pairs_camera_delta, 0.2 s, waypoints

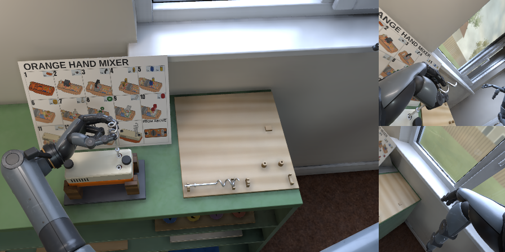R 499 -156 837, -4 54 84, -40 -78 48, 96, tips 17 -13 122, 29 106 123, 6 107 125, -18 107 121. L -193 13 868, 100 2 7, 2 85 -52, 17, tips 17 -32 123, 25 -65 124, 6 -65 124, -14 -43 57. Camera 1011, 4 -53 -84

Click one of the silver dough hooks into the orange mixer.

R: position x=+0 y=+0 z=+0 thumb thumb_x=+0 thumb_y=+0 thumb_z=+0 index index_x=+0 index_y=+0 index_z=+0 | L: position x=+0 y=+1 z=+2 grip=-15 thumb thumb_x=+4 thumb_y=-30 thumb_z=-14 index index_x=-1 index_y=+18 index_z=-6 middle middle_x=+0 middle_y=+17 middle_z=-7 ring ring_x=+0 ring_y=+0 ring_z=+0
